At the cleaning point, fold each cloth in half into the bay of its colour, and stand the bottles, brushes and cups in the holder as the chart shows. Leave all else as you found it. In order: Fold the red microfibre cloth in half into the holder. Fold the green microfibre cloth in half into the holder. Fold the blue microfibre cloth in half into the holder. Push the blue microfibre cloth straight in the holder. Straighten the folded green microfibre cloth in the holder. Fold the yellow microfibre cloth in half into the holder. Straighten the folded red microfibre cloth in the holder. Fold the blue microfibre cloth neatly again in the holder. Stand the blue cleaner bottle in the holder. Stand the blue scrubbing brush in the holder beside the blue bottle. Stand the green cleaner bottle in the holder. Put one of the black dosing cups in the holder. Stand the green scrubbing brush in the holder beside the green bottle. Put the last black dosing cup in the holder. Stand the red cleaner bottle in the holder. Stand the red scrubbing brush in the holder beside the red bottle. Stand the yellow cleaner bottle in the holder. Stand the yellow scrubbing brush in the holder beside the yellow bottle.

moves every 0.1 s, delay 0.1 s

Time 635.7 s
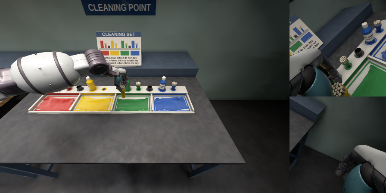C545 R685593306500600500520500598056t522520653i530596655m506596654e659557170 L459608383500600500466500406029t521468653i530419655m506418654e354552294 E500546

L457503528500494500500t501491498i500506498m500503499
L458504529500494500500t501490498i500507498m500504499e494497493
L459504530500494500500t501489498i500508498e496497495
L459504530501493501500e497499496
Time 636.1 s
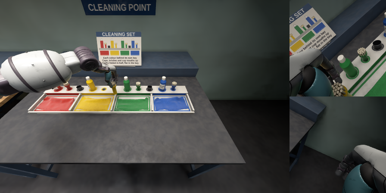C545 R685593306500600500520500598056t522520653i530596655m506596654e659557170 L442609394501600499474499404029t521468653i530419655m506418654e350552290 E500546

L459504529501493501500i499507498e498501497
L460506529501494500500
L461507530500494500500
L463512531500494500500e505502506
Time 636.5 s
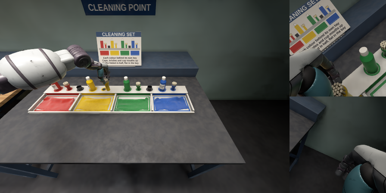C545 R685593306500600500520500598056t522520653i530596655m506596654e659557170 L425611406500600499482500402029t521468653i530419655m506418654e350552289 E500546

L468515531501495501500e507503509
L476516527501497501500e508505509
L485515520501498501500e507506508
L493508511
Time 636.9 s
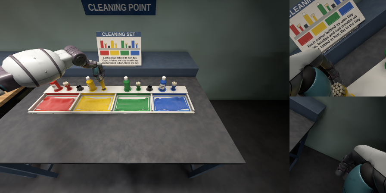C545 R685593306500600500520500598056t522520653i530596655m506596654e659557170 L412617418500600499489499401029t521468653i530419655m506418654e353553293 E500546

L498504503
Lt502490498m500503499
Lt501493499i500505499m500502499
hold
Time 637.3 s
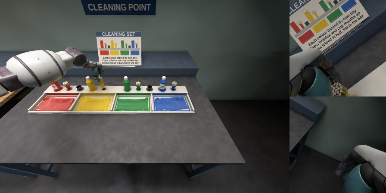C545 R685593306500600500520500598056t522520653i530596655m506596654e659557170 L410618420500600500490500401029t521468653i530419655m506418654e354554294 E500546

hold
hold
L501502500
L501504499
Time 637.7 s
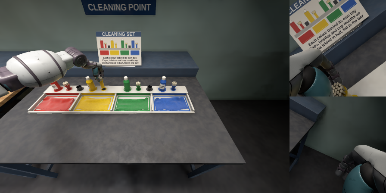C545 R685593306500600500520500598056t522520653i530596655m506596654e659557170 L410619420500600500490500401029t522468653i530419655m506418654e353554294 E500546

L501506499
L501506499
L501506500500500499500
L500506500
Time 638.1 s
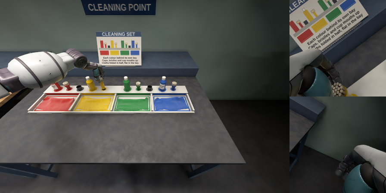C545 R685593306500600500520500598056t522520653i530596655m506596654e659557170 L411621420500600500490500401029t522468653i530419655m506418654e354555294 E500546

L500506500
L500506500
L500506500
L500506500
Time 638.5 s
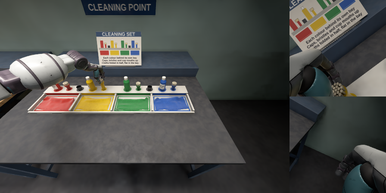C545 R685593306500600500520500598056t522520653i530596655m506596654e659557170 L411623420501600500490500401029t522468653i530419655m506418654e354556294 E500546

L500506499
L500506499
L500506500
L500506500
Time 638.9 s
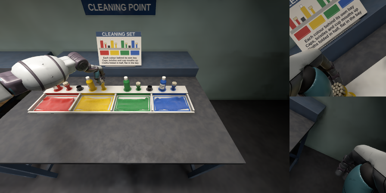C545 R685593306500600500520500598056t522520653i530596655m506596654e659557170 L411626420501600500490500401029t522468653i530419655m506418654e354557293 E500546

L500506500
L500506500
L500506500
L500506500
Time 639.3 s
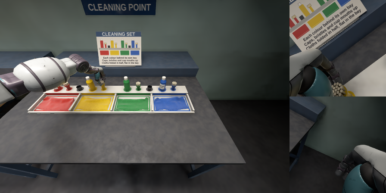C545 R685593306500600500520500598056t522520653i530596655m506596654e659557170 L411628420501600500490500401029t522468653i530419655m506418654e354558294 E500546

L499506500
L500506500
L500506500
L500506500
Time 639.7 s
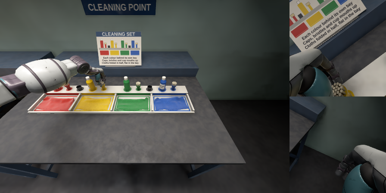C545 R685593306500600500520500598056t522520653i530596655m506596654e659557170 L411630420501600500490500401029t522468653i530419655m506418654e355559294 E500546

L500500500t501491498i500506498
hold
hold
L499500500
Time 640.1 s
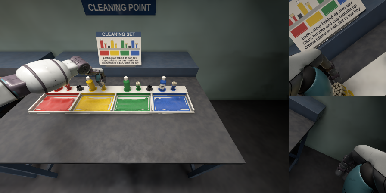C545 R685593306500600500520500598056t522520653i530596655m506596654e659557170 L411631420501600500490500401029t522468653i530419654m506418654e355560294 E500546

hold
hold
Lt501495499i500503499m500501500
Lt500499500i500501500
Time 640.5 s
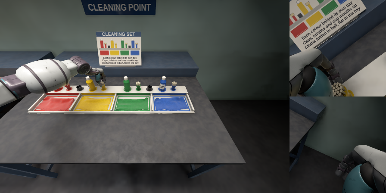C545 R685593306500600500520500598056t522520653i530596655m506596654e659557170 L411631420501600500490500401030t522468653i530419654m506418654e355559294 E500546

Lt500501500i500499500m500499500
hold
Lt500501500i500499500m500499500
Lt500501500i500499500m500498500
Lt500504500i500496500m500495500
Lt500507500i500492500m500492500
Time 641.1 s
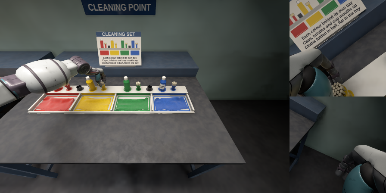C545 R685593306500600500520500598056t522520653i530596655m506596654e659557170 L411631420501600500490500401033t521470653i530417654m506417654e355559294 E500546

Lt500510500i500489500m500490500
Li500490500m500491500
hold
hold
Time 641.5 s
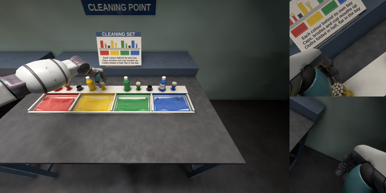C545 R685593306500600500520500598056t522520653i530596655m506596654e659557170 L411631420501600500490500401052t521479653i530407655m506406654e355559294 E500546

Li499499500
hold
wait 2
L500491500
L500480499
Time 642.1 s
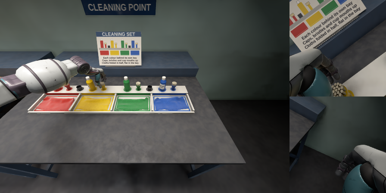C545 R685593306500600500520500598056t522520653i530596655m506596654e659557170 L411631420501600500490500401057t521481653i530404655m506404654e355559294 E500546

L500468495500500501500
L501463488
L502463479e487483487
L502468472e483484481
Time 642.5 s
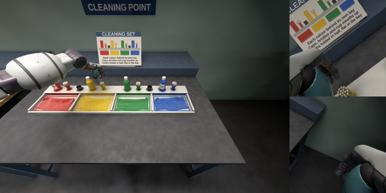C545 R685593306500600500520500598056t522520653i530596655m506596654e659557170 L411618417500600500490500401057t521481653i529404655m506404654e352556292 E500546

L502476464e482487478
L502481459e480491473
L503484456e480491470
L504486455t500501500i500498500m500498500
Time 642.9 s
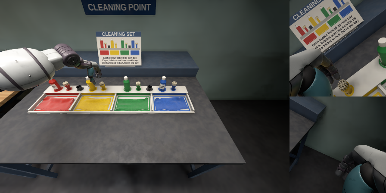C545 R685593306500600500520500598056t522520653i530596655m506596654e659557170 L412608402499600501490501401057t521481653i529404655m506404654e345550283 E500546

L504487454t500502500i500497500m500497500
L504490453t500501500i500499500m500499500
L504492453t500504500i500496500m500496500
L505494453t500502500i500499500m500499500
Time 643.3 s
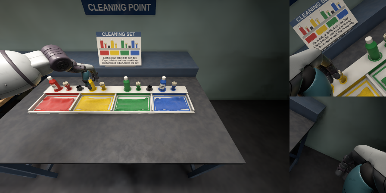C545 R685593306500600500520500598056t522520653i530596655m506596654e659557170 L413604386499600501490501401060t521482653i530402655m506401654e337548270 E500546

L506495453t500505500i500496500m500496500e487492470
L506496453t500501500i500499500m500499500e488491470
L506496453t500504500i500496500m500496500e489492470
L506497452t500501500i500499500m500499500e490494469
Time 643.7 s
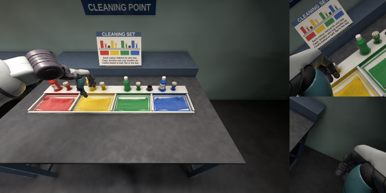C545 R685593306500600500520500598056t522520653i530596655m506596654e659557170 L415601365499600501490501401067t521486653i530399655m505398654e332545258 E500546

L506496452t500504500i500496500m500496500e491494469
L506495453t500501500i500499500m500499500e492493469
L506496453t500504500i500496500m500496500
L505497454t500501500i500499500m500499500
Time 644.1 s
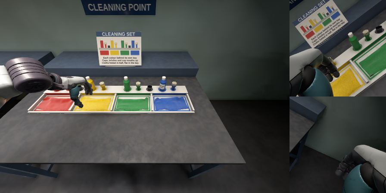C545 R685593306500600500520500598056t522520653i530596655m506596654e659557170 L418600346499600501490501401072t521488653i530396655m505395654e328543245 E500546

L504498462t500505500i500495500m500496500
L503498472t500507500i500493500m500493500
L502499485t500507500i500493500
hold
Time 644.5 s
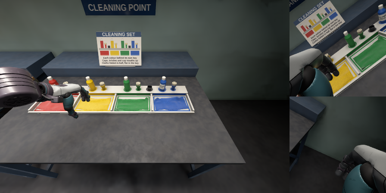C545 R685593306500600500520500598056t522520653i530596655m506596654e659557170 L419598332500600501490501401084t521494654i530389655m505390654e326540234 E500546

hold
hold
hold
Rt500496500i500504500m500504500 Lt500504500i500496500m500496500
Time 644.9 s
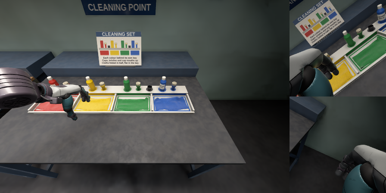C545 R685593306500600500520500598056t522520653i530596655m506596654e659557170 L419599331500600500490500401089t521497653i530387655m505387654e326540233 E500546

Rt500493500i500507500m500507500 Lt500507500i500493500m500492500
Rt500490500i500510500m500510500 Lt500510500i500490500m500490500
Rt500489500i500511500m500511500 Lt500511499i500491500m501489500
Rt500488500i500511500m500511500 Lt501510498i500490499m501490500
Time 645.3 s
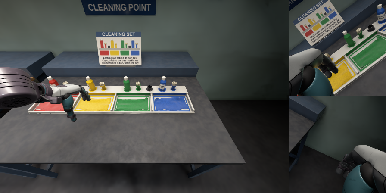C545 R685593306500600500520500598071t522512653i530604655m506604654e659557170 L419599331500600500490500401107t521506654i530378655m505379654e326540233 E500546

Rt500488500i500511500m500511500
Rt500488500i500511500m500511500 Lm500496500
Rt500489500i500511500m500512500
Rt500489499m500512500
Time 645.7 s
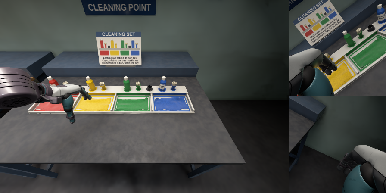C545 R685593306500600500520500598101t522497653i530619655m506618654e659557170 L419599331500600500490500401119t522513652i530370653m506370655e326540233 E500546

Rt500491499i500509499m500510501
Rt500494499m500506500
Rm500503500
hold
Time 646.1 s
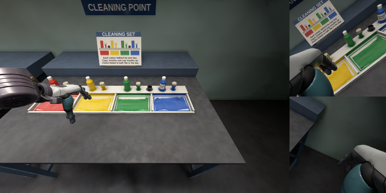C545 R685593306500600500520500598119t521487652i530630654m505629655e659557170 L419599331500600500490500401119t522514652i530370653m506370655e326540233 E500546

hold
hold
hold
hold
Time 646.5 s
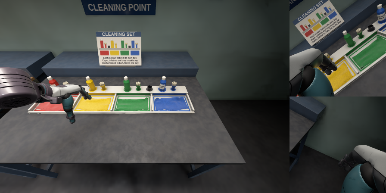C545 R685593306500600500520500598119t522486652i530630654m505630654e659557170 L419599331500600500490500401119t522514652i530370653m506370655e326540233 E500546

hold
hold
hold
hold
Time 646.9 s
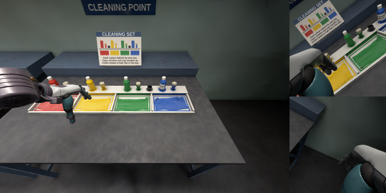C545 R685593306500600500520500598119t522486652i530630654m505630654e659557170 L419599331500600500490500401119t522514652i530370653m506370655e326540233 E500546

done
